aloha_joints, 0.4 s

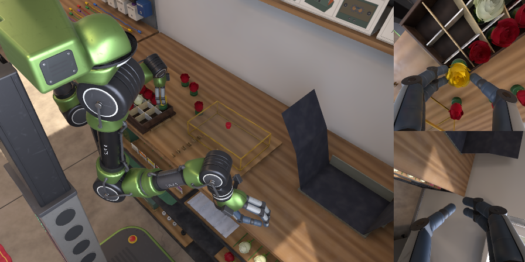R joints 58 -16 138 0 -110 0, 280 -537 247, 42 -66 -62, 33 -52 79, 13, tips 0 -15 146, 12 14 146, -12 14 147. L joints -7 1 103 -31 -79 -128, 513 222 108, 0 0 -100, 70 71 0, 39, tips 0 28 145, 12 -28 147, -12 -27 146. Torso joints 780. Base. Camera -203 -835 1164, 46 53 -71, 74 -68 -3
[-0.127, 0.015, 1.796, -0.548, -1.372, -2.238, 0.31, 0.000, 0.028, 0.145, 0.012, -0.028, 0.147, -0.012, -0.027, 0.146, 1.012, -0.286, 2.415, 0.003, -1.921, -0.007, 0.10, 0.000, -0.015, 0.146, 0.012, 0.014, 0.146, -0.012, 0.014, 0.147, 0.780, 0.000, 0.000, 0.000]

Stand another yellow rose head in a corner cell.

[-0.126, 0.009, 1.718, -0.559, -1.299, -2.192, 0.19, 0.000, 0.020, 0.144, 0.012, -0.021, 0.145, -0.012, -0.022, 0.145, 1.012, -0.286, 2.415, 0.003, -1.921, -0.008, 0.10, 0.000, -0.015, 0.146, 0.012, 0.014, 0.146, -0.012, 0.014, 0.147, 0.780, 0.000, 0.000, 0.000]
